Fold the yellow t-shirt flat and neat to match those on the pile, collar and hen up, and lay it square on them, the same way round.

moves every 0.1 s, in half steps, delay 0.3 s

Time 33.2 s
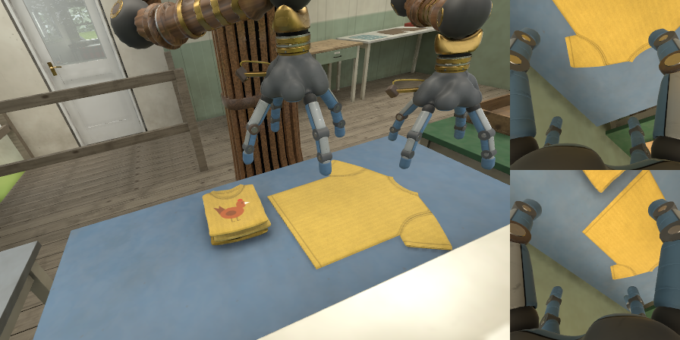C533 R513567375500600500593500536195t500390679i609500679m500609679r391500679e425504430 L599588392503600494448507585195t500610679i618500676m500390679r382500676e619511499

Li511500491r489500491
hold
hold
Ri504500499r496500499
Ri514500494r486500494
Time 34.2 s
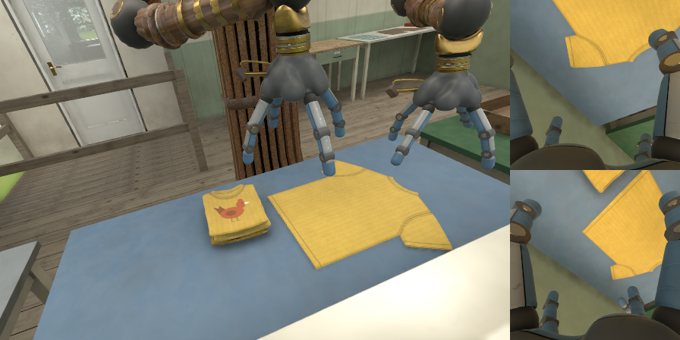C533 R513567375500600500593500536195t500390679i625500672m500609679r375500672e425504430 L599588392503600494448507585195t500610679i646500657m500390679r354500657e619511499

Ri507500494r493500494
Rt500501500i505500496m500499500r495500496 Lt500499500m500501500
R501500503500504500500t500507500m500494500 L499498502t500493500m500507500
R502502501500508500500t500512500m500488500 L500500500t500488500m500512500
R502502501500512500500t500511500m500489500 L501500498t500489500m500511500
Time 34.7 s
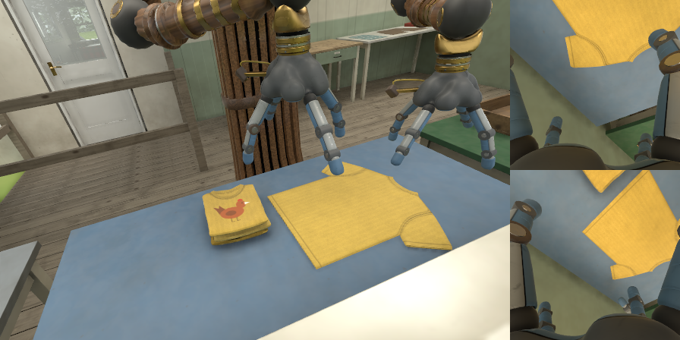C533 R513567375500600500593500536195t500391679i645500658m500609679r355500658e425504430 L599588392503600494448507585195t500609679i646500657m500390679r354500657e619511499

R502502501500514500500t500509500m500489500 L501498498500502500500t500491500m500511500
R502504501500514500500t500506500m500489500 L501498498t500494500m500511500
R502504501500514500500t500505500m500489500 L501500498t500495500m500511500
R502504501500516500500t500505500m500489500 L501500498500502500500t500495500m500511500
R504506500498516499500t500507500m500489500 L501498496t500493500m500511500
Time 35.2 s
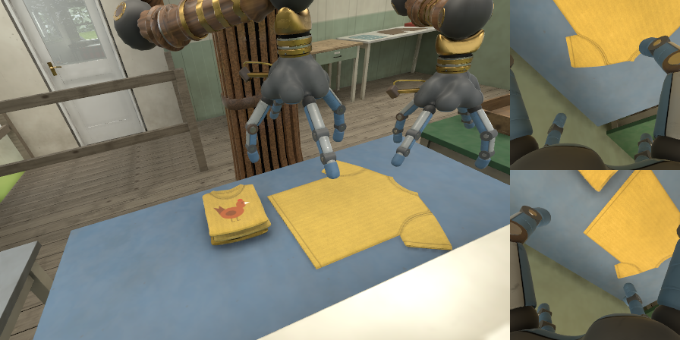C533 R514568374500600501597500526167t500406679i646500657m500592679r354500657e426506431 L599588391503600494449506586166t500594679i646500657m500408679r354500657e619511498

R504506500498518499500t500508500m500489500 L503498497t500492500m500511500
R504504500500518500500t500508500m500489500 L501500496500502500500t500492500m500511500
R504504500500518500500t500508500m500489500 L501500496t500492500m500512500
R503506499499520502500t500508500m500489500 L501498496t500492500m500512500
R503508499499522502500t500508500m500488500 L501498496500502500500t500492500m500512500
